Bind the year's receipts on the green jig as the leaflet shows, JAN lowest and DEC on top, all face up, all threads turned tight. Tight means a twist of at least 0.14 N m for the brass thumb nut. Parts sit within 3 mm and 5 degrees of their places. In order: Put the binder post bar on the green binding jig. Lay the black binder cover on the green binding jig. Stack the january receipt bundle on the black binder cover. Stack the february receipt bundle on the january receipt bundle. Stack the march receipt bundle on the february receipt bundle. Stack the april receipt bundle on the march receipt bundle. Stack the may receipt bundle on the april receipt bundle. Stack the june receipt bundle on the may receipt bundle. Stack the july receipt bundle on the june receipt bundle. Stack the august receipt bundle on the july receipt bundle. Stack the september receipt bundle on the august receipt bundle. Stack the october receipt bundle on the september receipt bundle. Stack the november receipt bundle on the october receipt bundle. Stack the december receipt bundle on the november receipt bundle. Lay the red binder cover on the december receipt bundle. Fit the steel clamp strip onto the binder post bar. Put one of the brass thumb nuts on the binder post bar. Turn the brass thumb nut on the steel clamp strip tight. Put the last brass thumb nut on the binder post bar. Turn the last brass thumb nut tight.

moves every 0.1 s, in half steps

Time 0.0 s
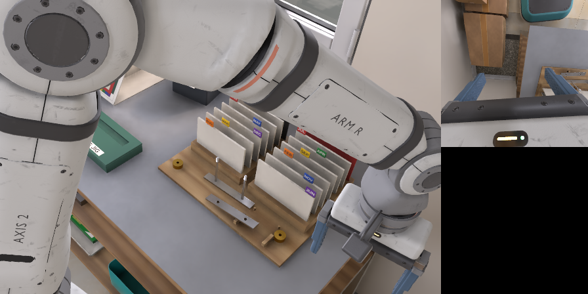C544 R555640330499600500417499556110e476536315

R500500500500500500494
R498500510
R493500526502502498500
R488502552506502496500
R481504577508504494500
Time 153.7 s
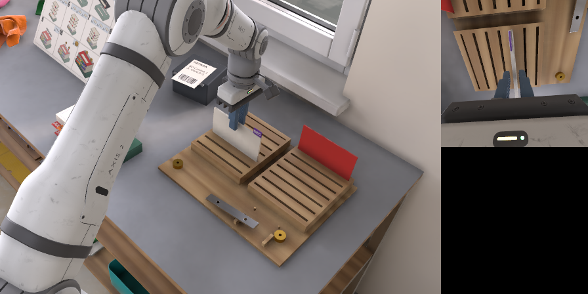C544 R522682450499600500431499428016e485572381

hold
hold
R500500500500500500484
hold
hold
hold
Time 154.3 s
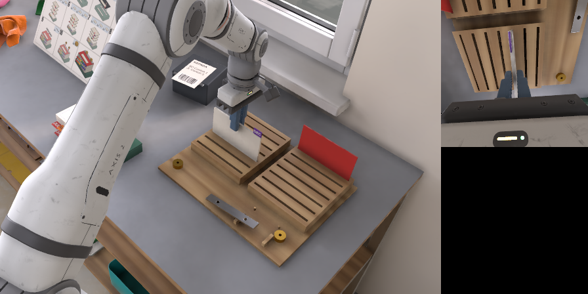C544 R522682450499600500431499428005e485573381

hold
hold
hold
hold
R498478500
R498456500
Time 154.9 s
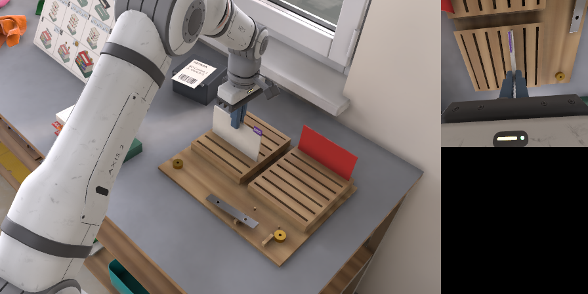C544 R522680450499600500431499428004e485572381

R500448500
R498454498500500498500
R486464501504502492500
R468474503507502486500
R450482504511504478500
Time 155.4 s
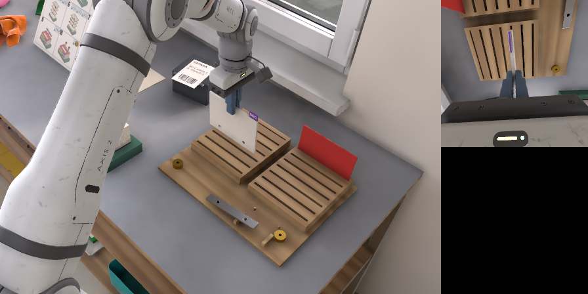C544 R517670450507600504430507429004e480565376

R438488504513504472500
R428488505515504469500
R422486507519502469500
R418484507521500469500
R414480507521500471500
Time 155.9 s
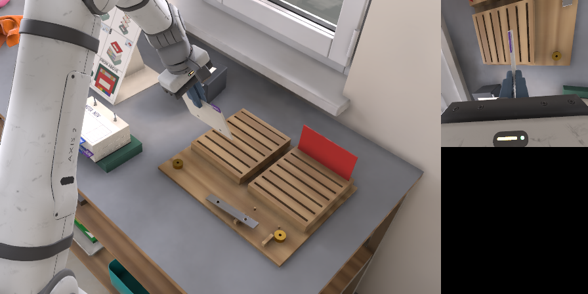C544 R497666452535592519435539434004e463554371

R412480507521498471500
R414484505523496471500
R416488503525496473500
R420490503525498473500
R422494503525498473500
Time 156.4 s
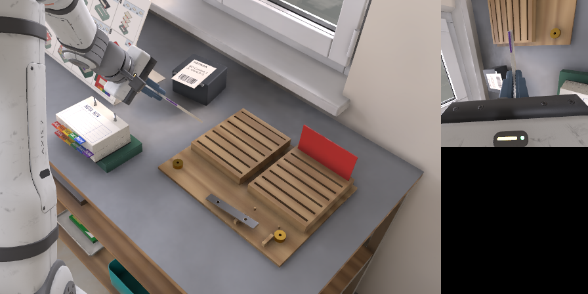C544 R475663453557573538451567444004e446551368

R422498501527496475500
R424504497529496475500
R426508495529494477500
R426512495529494479500
R428516491529494479500
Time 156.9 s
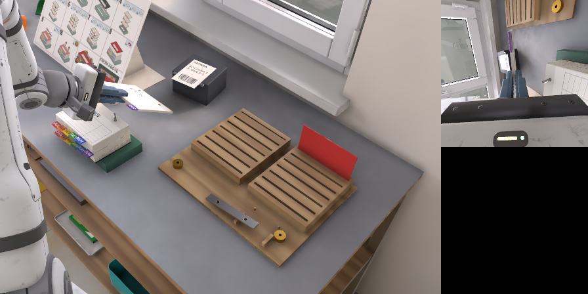C544 R455664452567546558471588463004e430556372

R430518489531494479500
R432520489531494479500
R434520488529496479500
R436518488529496477500
R442518488527496479500
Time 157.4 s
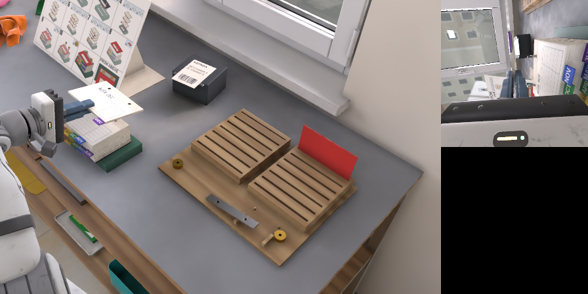C544 R436669449570514570491599489004e411571380

R448518490523496481500
R462520493518496487500
R476522495512498492500
R490520496506500496500
R496518500502500498500
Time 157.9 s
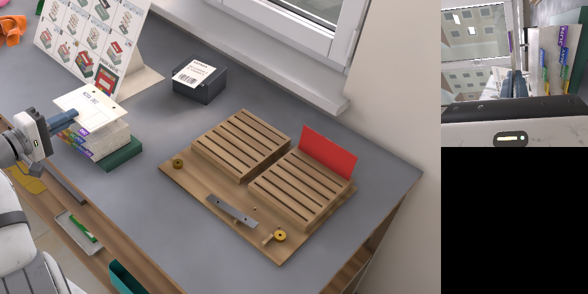C544 R429675448570499572500600501004e400585384

hold
hold
hold
R500500498
hold
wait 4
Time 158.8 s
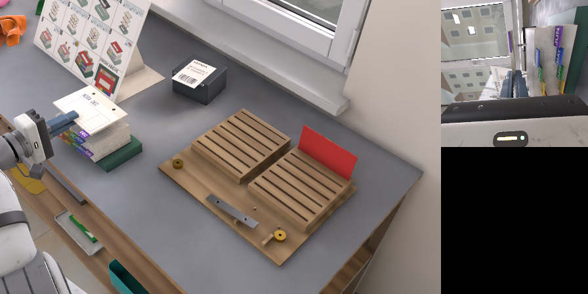C544 R429676447569499572500600500004e400586385

R502508500
R502518500
R502520500498500500500
R500514500496500504500
R500506500490500510500
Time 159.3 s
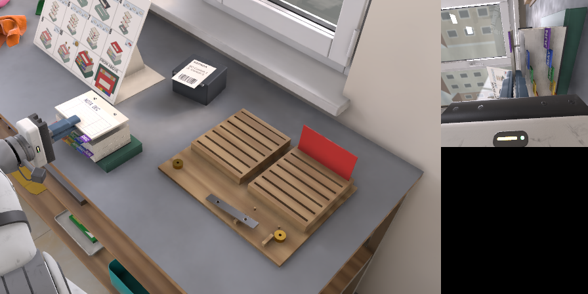C544 R429680448569502572498600498004e400588386

R500500500486498513500
R500498500488498510500
R500500500492500508500
R500500500
R500498500498500502500
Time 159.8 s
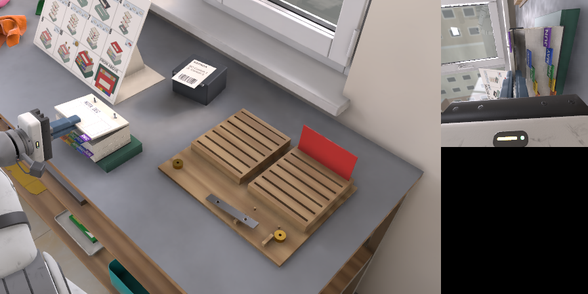C544 R429680448568513572491599490004e402582383

hold
hold
R500500500500500500510
R500500500498500500509
hold
hold
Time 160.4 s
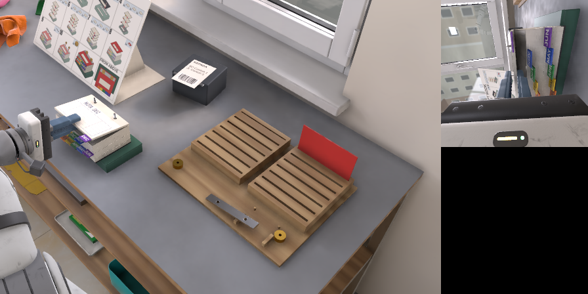C544 R429679448568514572490599489013e402582383

hold
hold
hold
R487496486
R477494473
R477492471
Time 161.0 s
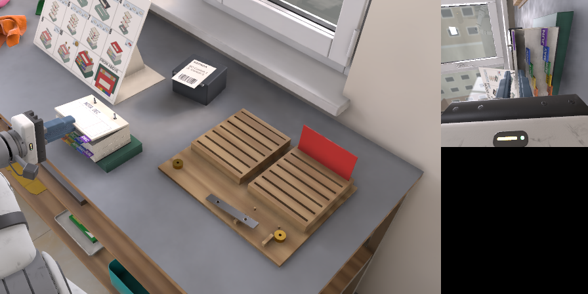C544 R426679444568514572491599489013e400581381

R491492480498502502500
R520490489492504506500
R548486496486506509503
R576480501478506513500
R594478507475508515500
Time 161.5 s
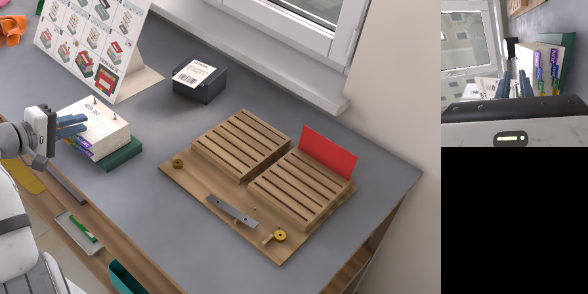C544 R437675443569528566482596478016e407572379

R604478506473508517500
R604478508471508517500
R604478506471508517500
R604478506473508517500
R604480504473508519500
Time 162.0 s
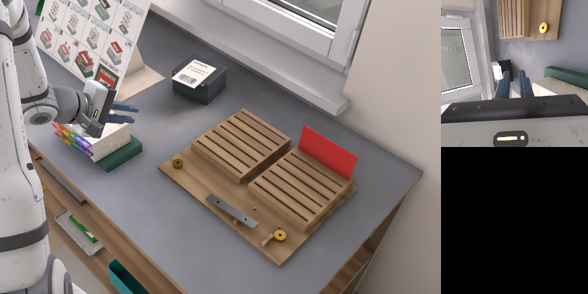C544 R465670444567555550466583456016e432556373

R604482502475508519500
R606486500475508519500
R606490498477508519500
R606492498479506519500
R606496498479506517500
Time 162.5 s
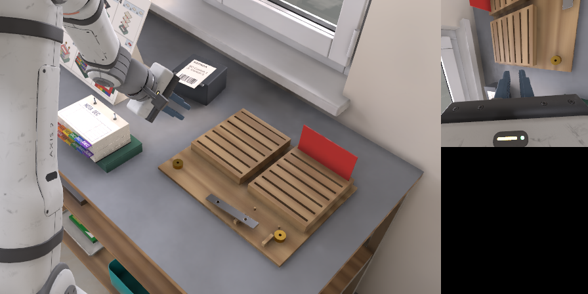C544 R494667444558575531449564442016e452550368

R606498498481506517500
R604500496483504519500
R604500496483504519500
R606502496483504519500
R606506496485504519500
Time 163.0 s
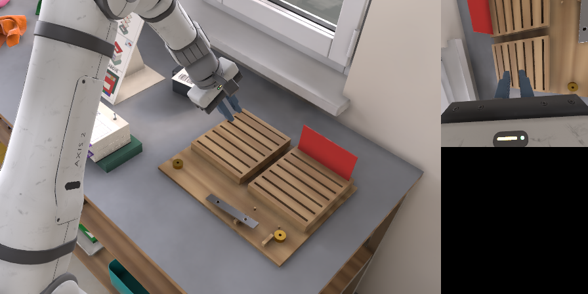C544 R522667443544588515436543436016e469554369

R606506494485502521500
R604504494487500521500
R602504492489500522500
R602504490489498524500
R604502488491496524500
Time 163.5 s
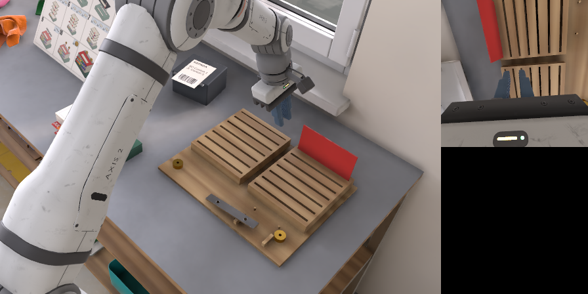C544 R550669441524597504429520433016e488564372

R604504486493494526500
R599504484495494526500
R587504485495494522500
R572506485497494518500
R550508490499496514500
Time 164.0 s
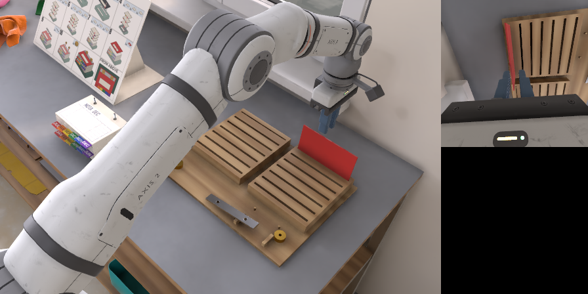C544 R572670437502600500430502428016e508582373

R532510495498498508500
R514506497
R504502500500500500500
hold
hold
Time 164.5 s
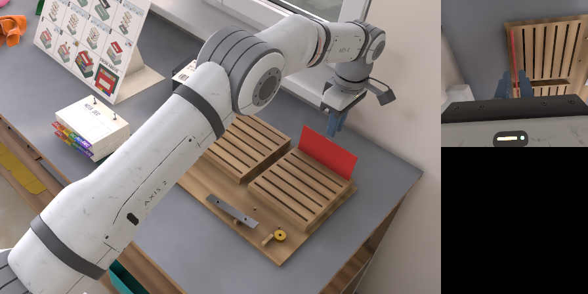C544 R575671437500600500431500428016e512588374

R498512500
R498524500
R498538500
R500544500
R500538498
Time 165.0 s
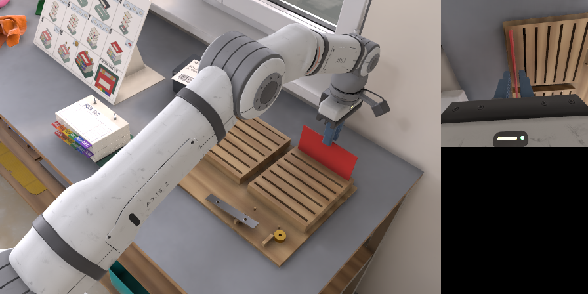C544 R575680437500600500431500428016e512591375

R500526498
R500512500
hold
hold
R500498500500500502484
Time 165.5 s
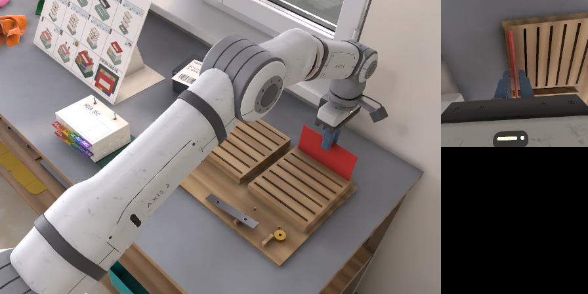C544 R575682437500600500431500428016e513593375

hold
hold
hold
hold
hold
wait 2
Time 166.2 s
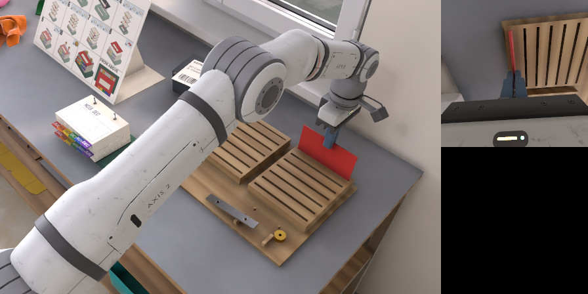C544 R575682437499600500431499428002e513593375

R500478500
R500458498
R500448498
R496454500500500498500
R482468505500500494500
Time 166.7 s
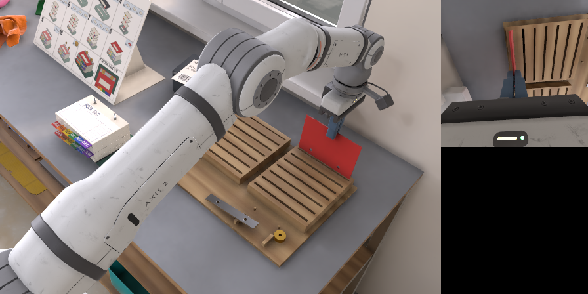C544 R575673437500600500431500428002e512589374

R464478509502502488500
R438484514503506480500
R419488519505506476500
R407492521507506472500
R403494520509506472500
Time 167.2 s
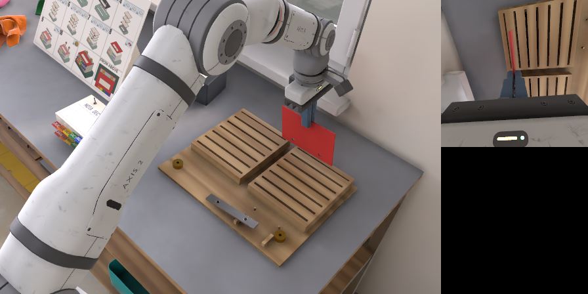C544 R558670441519598503429516431002e496571373

R399494518511504474500
R399492516511502474500
R398490514513500475500
R398490514513500477500
R398490510515498479500
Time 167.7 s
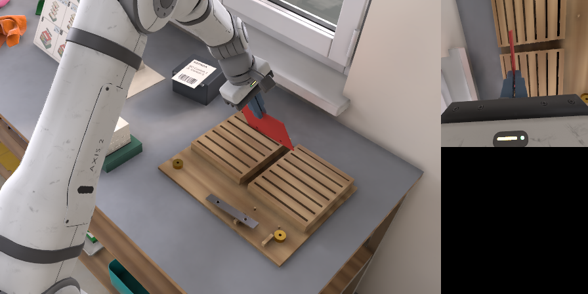C544 R532667445542590513435540436002e476558371

R398490510517496481500
R398488508517496481500
R396490508517496479500
R396492508519496479500
R398494508521496481500
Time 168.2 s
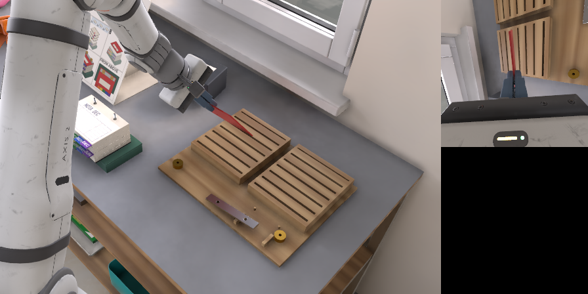C544 R504665448558576529448562441002e459551369

R398496508523494481500
R396500508523494481500
R396506504523494481500
R398510502525492481500
R398510500527492481500
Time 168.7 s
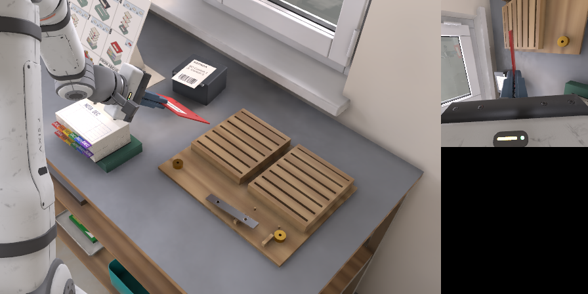C544 R476665449567556548464582455002e441553372

R396512498529492481500
R396514496529492481500
R398514496529492481500
R398512496531492481500
R398510496529492481500
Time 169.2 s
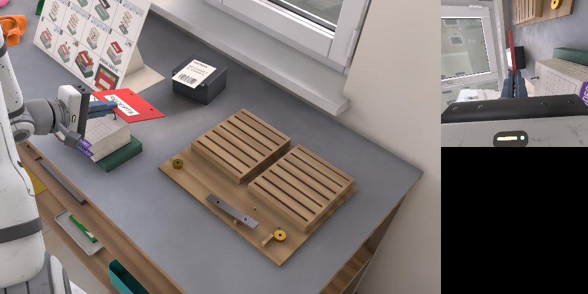C544 R448668448571528565483596477002e419565379

R404512496527492483500
R418512497523494485500
R442516498518496487500
R466518499510496492500
R486518499
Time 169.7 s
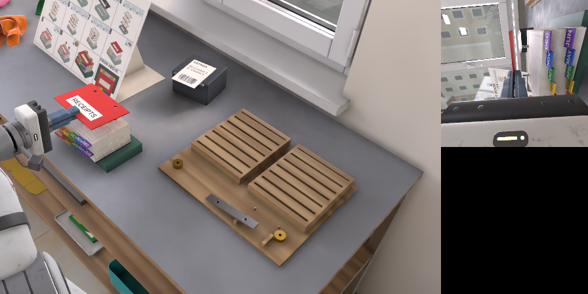C544 R429672447569507572496600495002e402579382

R496516500
R500510500500500500500
R500504500
hold
hold
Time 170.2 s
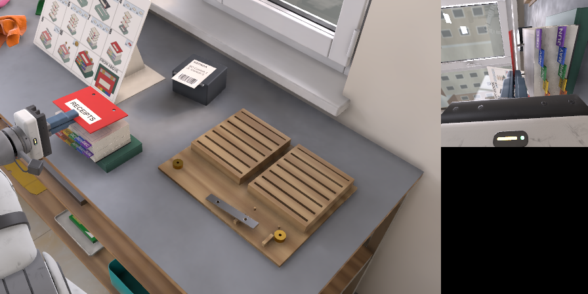C544 R429675447569506572496600495002e401582383

R500508500
R500516500
R500518500
R500514500
R500508500496500504500
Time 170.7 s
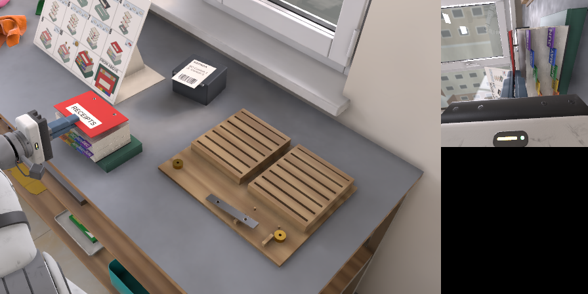C544 R429678447569507572496600495002e400585384

R500504500492500508500
R502502500490500508500
R502500500492500506500
hold
R500500500
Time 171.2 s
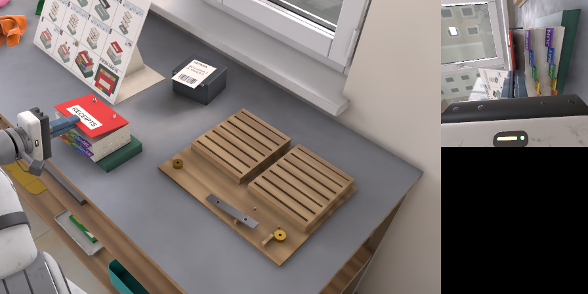C544 R429679447568514572490599489002e402581383

hold
hold
R500498500500500500511
R500496500
hold
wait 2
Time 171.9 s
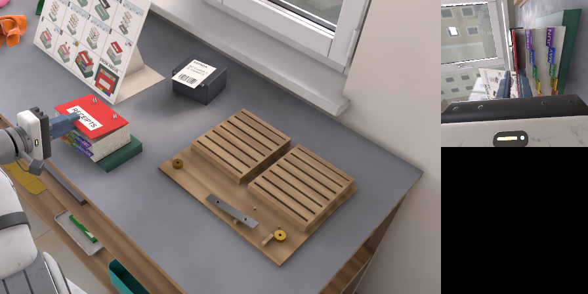C544 R429678448568514572490599489013e402581383

hold
hold
R485496485
R473492471
R471490467
R481492471498502502500
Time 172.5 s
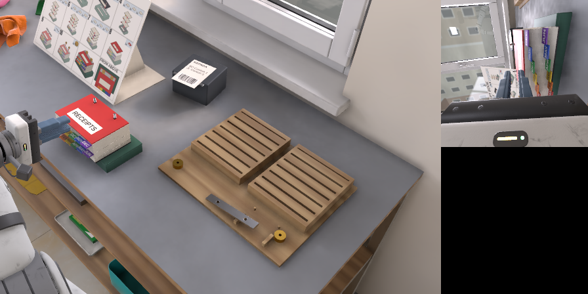C544 R424677442568515572490599489013e399579379

R503492476492502506500
R525490477484502511517
R551488478477504515500
R567488477471506517500
R577488475469506519500
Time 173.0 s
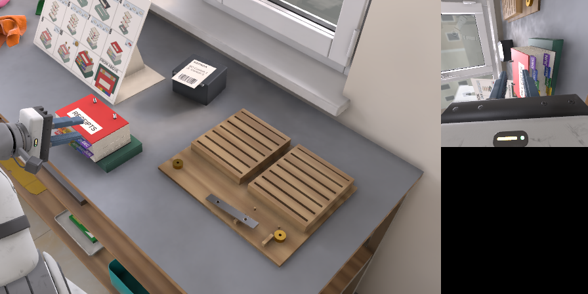C544 R435674436568536564478593471030e407567374

R581490475467506521500
R583494477467506519500
R585496477467506519500
R587500475469506521500
R589502473469506521500
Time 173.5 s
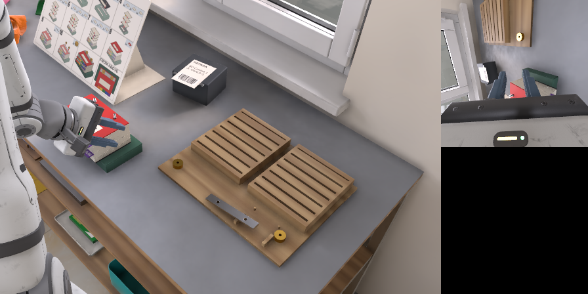C544 R458674429561565546460575447030e430551367

R587504473469504521500
R585506471469504523500
R587510467471504523500
R589516465471504523500
R593522461471504523500
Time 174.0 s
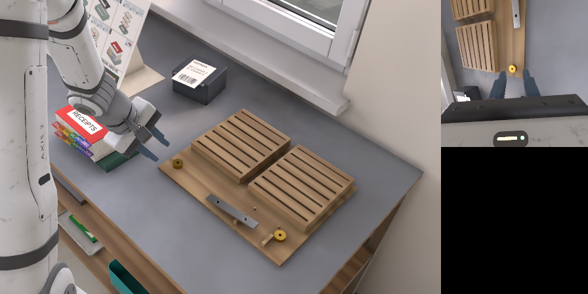C544 R482677420546586522444547432030e450546361

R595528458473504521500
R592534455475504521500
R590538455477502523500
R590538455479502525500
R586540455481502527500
